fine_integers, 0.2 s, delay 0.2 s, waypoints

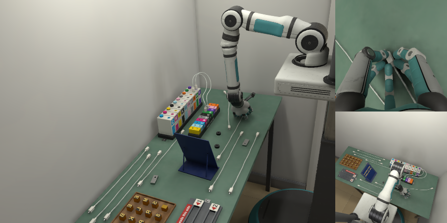R 402 -159 813, -1 -63 -78, 1 78 -63, 15, tips 0 -22 147, 20 -7 147, 12 5 141, -11 5 141, -21 -7 147. Base. Camera -79 1467 1775, 46 -75 -48, -87 -48 -10
40199,-15939,81259,-249,-29597,10420,1520,0,-2173,14682,2007,-692,14705,1160,523,14127,-1117,525,14134,-2050,-668,14677,0,0,0

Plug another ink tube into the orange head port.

40122,-16330,80239,-230,-29499,10587,1697,0,-1610,14681,1438,-503,14614,966,1399,14656,-917,1325,14734,-1572,-478,14676,0,-36,-12
